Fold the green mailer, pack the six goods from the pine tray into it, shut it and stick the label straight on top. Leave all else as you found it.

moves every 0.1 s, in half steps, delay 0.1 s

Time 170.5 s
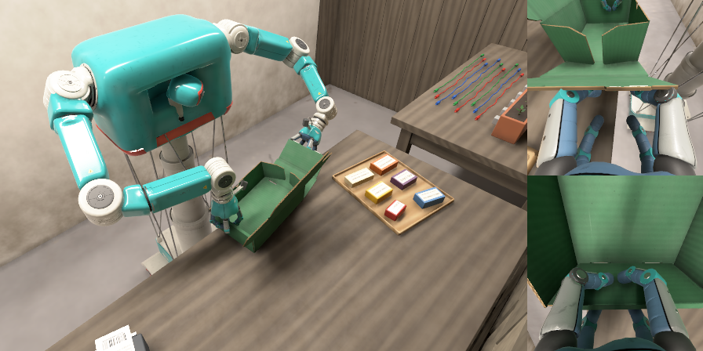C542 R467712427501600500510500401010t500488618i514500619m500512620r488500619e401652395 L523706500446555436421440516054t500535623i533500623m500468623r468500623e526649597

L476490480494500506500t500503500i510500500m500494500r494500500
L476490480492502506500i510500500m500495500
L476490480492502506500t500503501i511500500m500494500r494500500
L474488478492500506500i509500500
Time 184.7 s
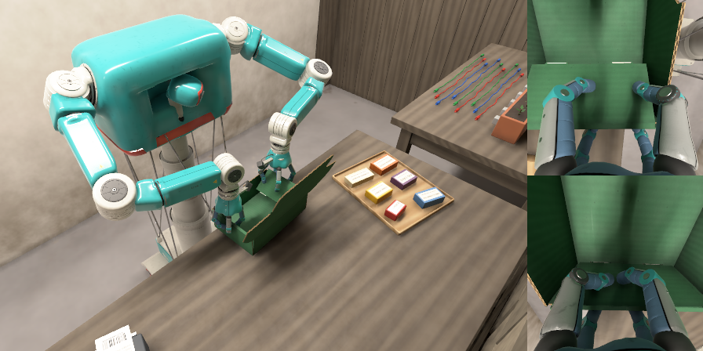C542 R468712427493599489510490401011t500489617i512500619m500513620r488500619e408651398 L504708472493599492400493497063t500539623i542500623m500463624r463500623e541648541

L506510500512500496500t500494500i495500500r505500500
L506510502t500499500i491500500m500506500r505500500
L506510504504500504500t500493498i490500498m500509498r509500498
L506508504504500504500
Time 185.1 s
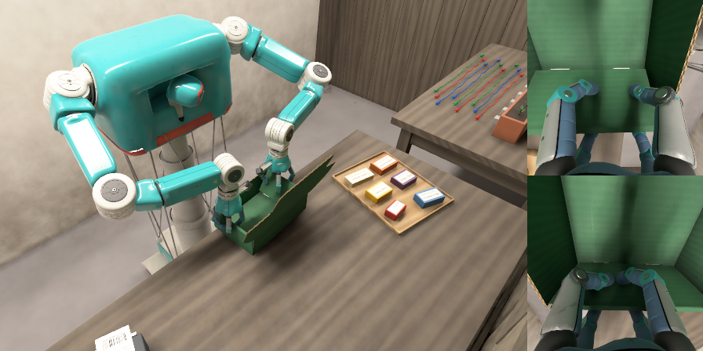C542 R468712427493599489510490401011t500489617i512500619m500513620r488500619e408651398 L504710471497600501400497497053t500534624i537500623m500468623r467500623e540648536

L506508504m500506498
L508508504500500498500i494500498
L508506506490500488500t500494499i492500498m500505499r504500499
L506504508480500478500i494500499r504500499
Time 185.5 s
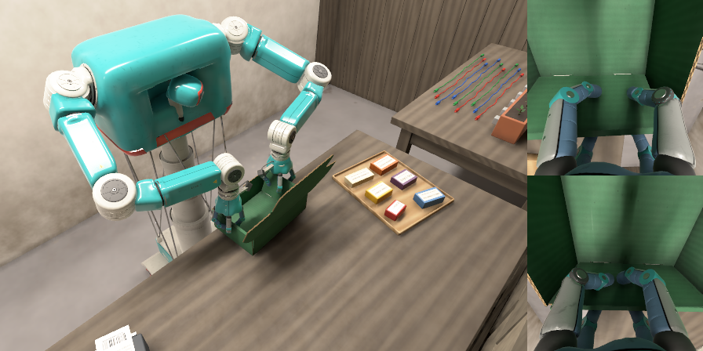C542 R468712427493599489510490401011t500489617i512500619m500513620r488500619e408651398 L505711472496600502400496497041t500530622i532500623m500475622r475500622e540648536

L506504508476500474500t500494499
L508504508478500474500t500494499i495500499m500504499r504500499
L508502506486500482500t500493499i494500499m500504499r505500499
L508504506494498490500t500491498i493500498m500505498r505500498
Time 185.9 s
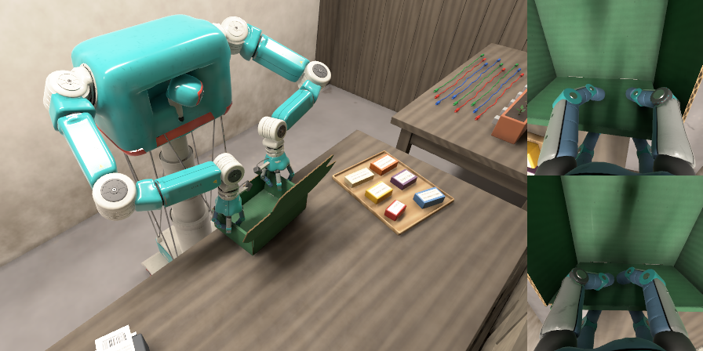C542 R468712427493599489510490401011t500489617i512500619m500513620r488500619e408651398 L506712472513598486401512496035t500528622i527500621m500480621r479500621e540649540

Lt500490497m500505498r505500498
L510504506500500498500t500490497i493500498m500505498r505500498
L510504504500500498500t500489496i491500497m500505498r505500498
Lt500488496i490500496m500506497r506500498
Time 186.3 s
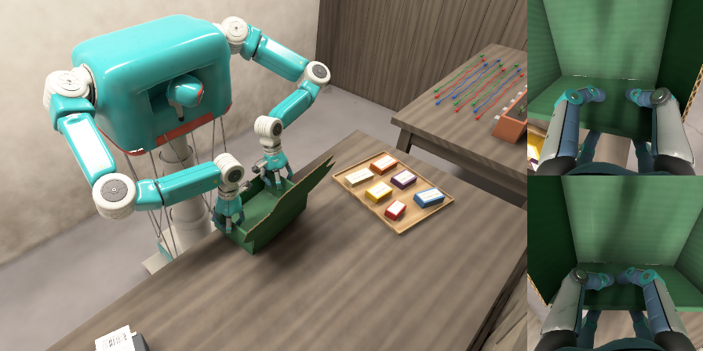C542 R468712427493599490510490401011t500489617i512500619m500513620r488500619e408651398 L506711472516597482401515495031t500527622i525500621m500483620r483500619e540650541

Lt500487496i489501496m500507497
L510504506500500496500t500487495i488501495m500508496r507500497
Lt500486495i487501495m500509496r509500496
Lt500485494i486501494m500510495r510501495
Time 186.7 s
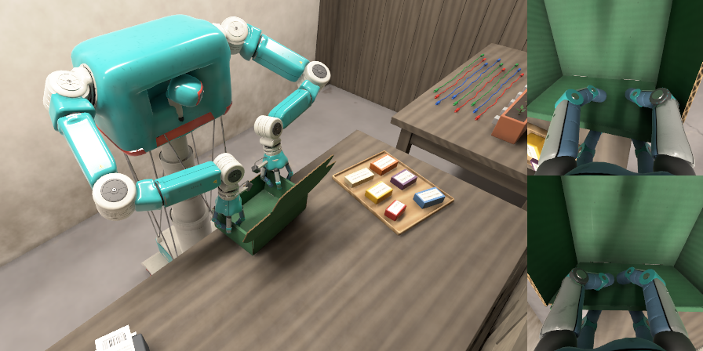C542 R468712427493599490509490401011t500489617i512500619m500513620r488500619e408651398 L506711472516597481401516495030t500527622i524500621m500484620r484500619e540650541

Lt500484493i484501493m500511494
L510504504t500483493i483501493m500512494r511501494
Lt500482493i482501492m500513493r513501493
Lt500482492i481501491m500514492r514501492
Lt500481491i480501490m500515491r515501491
Lt500480491i479501489m500517491r516501491
Lt500479490i478501488m500518490r517501490
Li476501487m500519489r518501489
Lt500478489i475501486m500520488r519501488
L510504504496498502500i474500485m500521486r521500487
L510502504490498508500t500477489i473500484m500522485r522500486
L508500504488500510500t500476488i472500483m500523484r523500485
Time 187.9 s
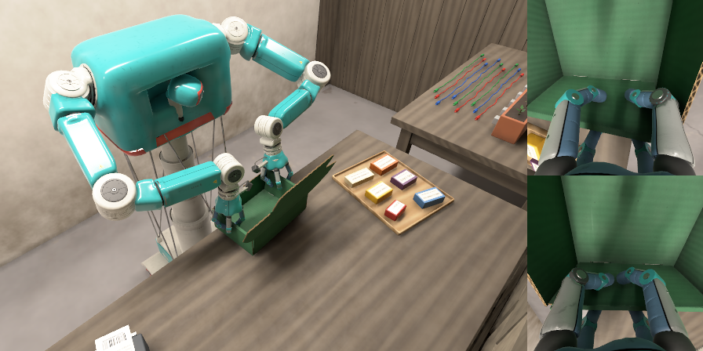C542 R468712427493599490509490401011t500489617i512500619m500513620r488500619e408651398 L506712472515597480401515495028t500526622i524500621m500484619r484500619e540650543

L508498502488500510500i471500483m500523484r523500485
L508498502486498510500t500476487i470500481m500524483r524500484
L506496502484498512500t500476487i469500481m500525483r525500483
L506496500484498512500t500476486i469500480m500525482r525500482
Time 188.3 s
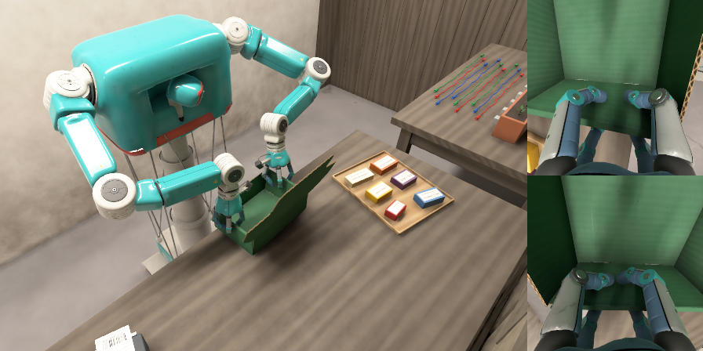C542 R468712427493599489509490401011t500489617i512500619m500513620r488500619e408651398 L507712473507596472400506494024t500523621i523500621m500486619r485500619e541649550

L504494500486500512500
L502494500486500514500i471500480m500523482r524500482
L500494498484500514500
L500494498t500482489i472500479m500522483r523500483
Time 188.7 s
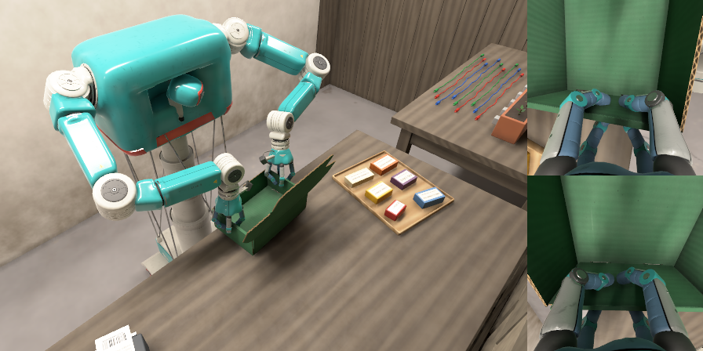C542 R468712427493599489510490401011t500489617i512500619m500513620r488500619e408651398 L507712473500593464400498494012t500516618i517500619m500491616r489500616e541649557

Lt500481487i471500477m500522482r524500482
Lt500480486i470500476m500523481r524500481
Lt500479485i469500474m500524480r525500480
hold
L500494498496498504500t500478483i467500472m500525478r526500478
hold
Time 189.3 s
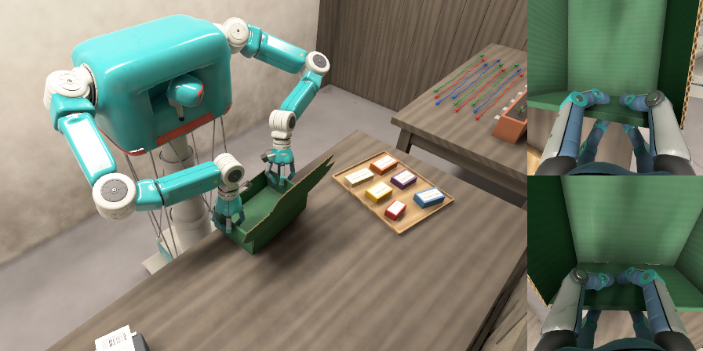C542 R468712427493599489510490401011t500489617i512500619m500513620r488500619e408651398 L507711473496591460400494495012t500517619i518500620m500491616r489500616e541649559

hold
L500496498504498496500
L498498498512498488500
L498498498516498484500
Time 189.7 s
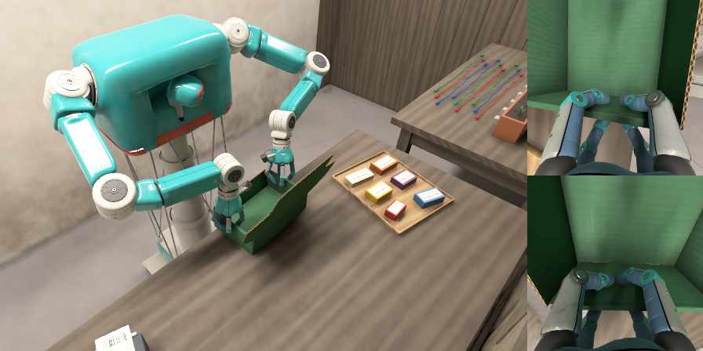C542 R468712427493599489510490401011t500489617i512500619m500513620r488500619e408651398 L507711473498592461400495494012t500516619i518500620m500491616r489500616e541649558

L500500498516498484500
L500500498518500486500
L500500498518500484500t500479486i469500475m500526477r527500477
L500500500518502484500
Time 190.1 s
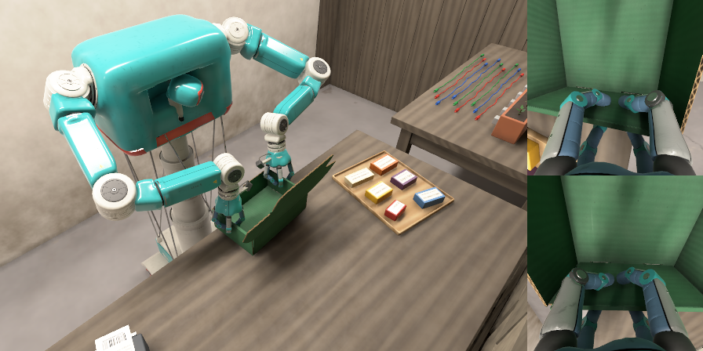C542 R468712427493599489510490401011t500489617i512500619m500513620r488500619e408651398 L507712473510596474401509493011t500515618i517500619m500490617r490500617e541650548

L500502500518502484500
L502502500520500482500
L502502500518500482500
L502502502512502490500
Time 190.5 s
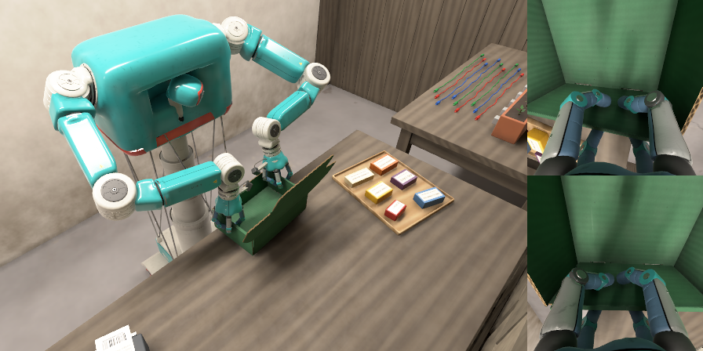C542 R468712427493599489509490401011t500489617i512500619m500513620r488500619e408651398 L507712473523597487403522495011t500514617i516500618m500490617r490500617e539650538

L504502504506502496500m500527475r526500475
hold
L504502504
R494512502
R494506502
R494500502
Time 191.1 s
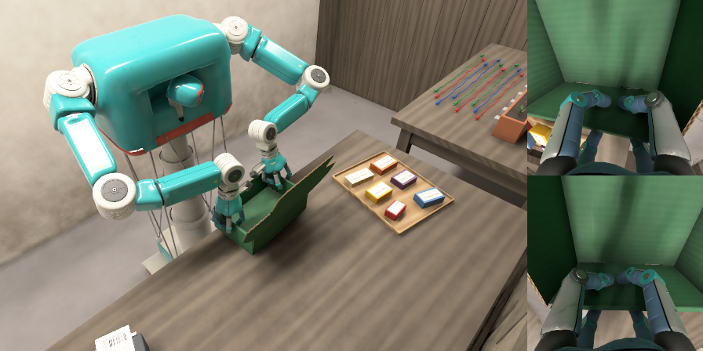C542 R468712427493599489509490401011t500489617i512500619m500513620r488500619e408651398 L507712472526596491404526496011t500514617i516500618m500490618r490500618e538650534

R494498502502498500500
R496496500
R496496500504498498500
R496496500504500498500
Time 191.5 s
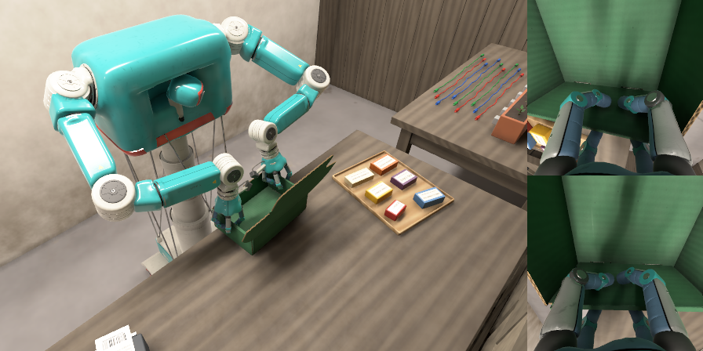C542 R468712427493599491509491401011t500489618i512500619m500513620r488500619e407651398 L507712472526596491404526496011t500514617i516500618m500490618r490500618e538650534

R496496500504500498500
R498494498504500498500
R498494498504500498500t500519486i468500471m500466468r532500471
R498494498504500498500t500516488i470500475m500468472r529500475
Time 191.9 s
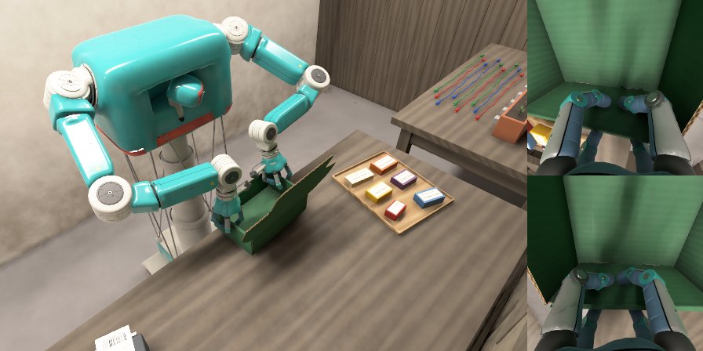C542 R468712427495600493507494400011t500489618i512500619m500513620r488500619e406651397 L507712472526596491404526497011t500514617i516500618m500490618r490500618e538650534

R498494498504502496500t500511493i476500483m500474481r523500483
R498494498504502496500t500510494i479500485m500477483r521500485
R500494498504502496500t500505498i485500491m500483490r515500491e494494492
R500494498t500495502i500500499m500498498r500500499
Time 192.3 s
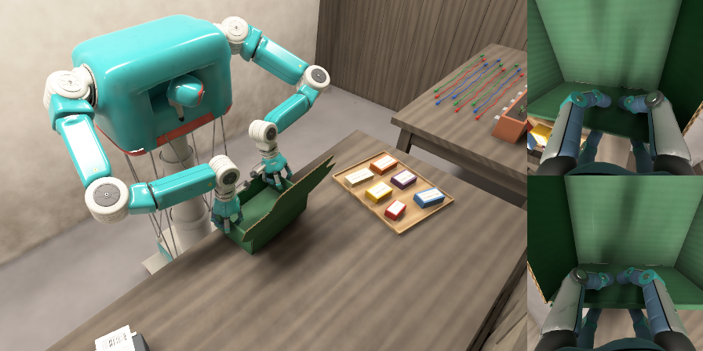C542 R468712427497600496506496400011t500488618i512500620m500513620r488500620e404652396 L507712472526596491404526497011t500514617i516500618m500490618r490500618e538650534

R498494498504502496500t500489504i510500503m500510502r490500503
R498494498504504496500t500488505i512500504m500512503r488500504
R498494498t500487504i515500503m500516503r485500504
R500496500504502498500t500493501m500508501r492500501
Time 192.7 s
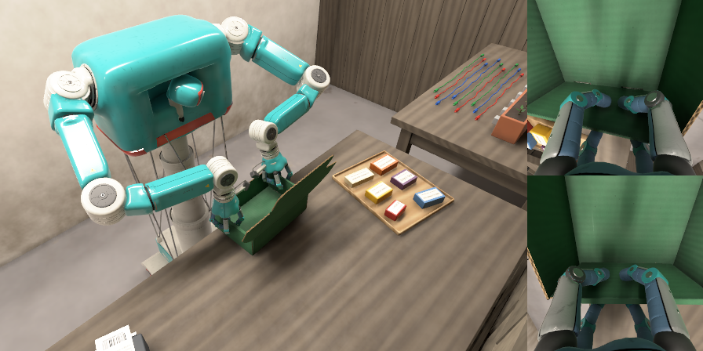C542 R468711426500600499504499400027t500479622i519500622m500519622r481500622e403651395 L508712472527596491404526497011t500514617i516500618m500490618r490500618e538650534

R500496502t500498500i504500500r496500500
hold
Ri498500500
hold
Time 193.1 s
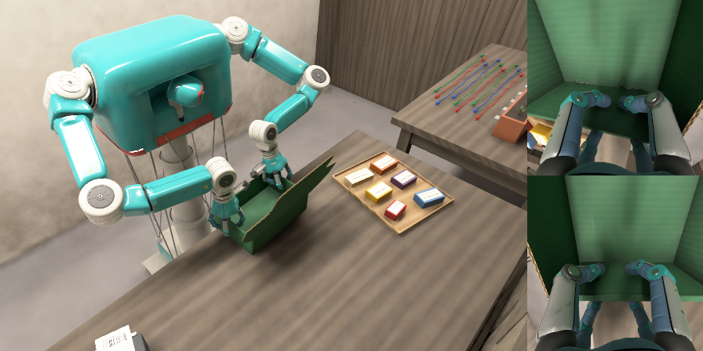C542 R468711426500600501503501400040t500473623i528500623m500527623r473500623e402651395 L508712472527596491404527497011t500514617i516500618m500490618r490500618e538650534

R500492500t500499500i501500500m500501500r499500500 Lt500483489i472500479m500525478r524500478
R502464498i501500500 L500502504496500504500t500488493i478500486m500519485r518500485
R508434496500500498500i500500499m500500501 L500500504490500510500t500493497i486500492m500512492r511500492
R526426506504502494500 L498500504488502512500t500497499i490500495m500508495r507500495
R546436519510502488500t500503500i497500500m500497500r503500500 L498498502490500512500t500499500i494500497m500504497r504500497
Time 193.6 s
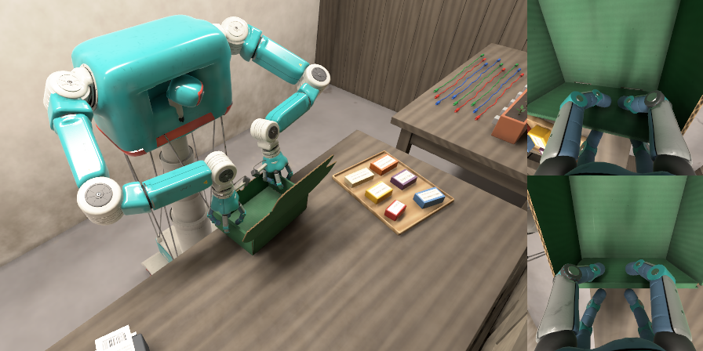C542 R469704426501600501503501400042t500473623i527500623m500528623r472500623e402648393 L508712473523596488403523496011t500514617i516500619m500490618r490500618e539650537

R564452533518502482500t500504499i496500499m500495498r505500499 L498498502492500508500t500500501i496500498m500502498r501500498
R576466543522504478500t500504500i498500501m500496500r503500500 Lt500502501i501500500m500497500r497500500
R581472547522506476500t500503499i498500499m500497499r503500499 Lt500504501i505500501m500494502r494500502
R581472549522506476500t500505498i493500498m500492498r507500498 Lt500504502i505500502m500494503r494500503
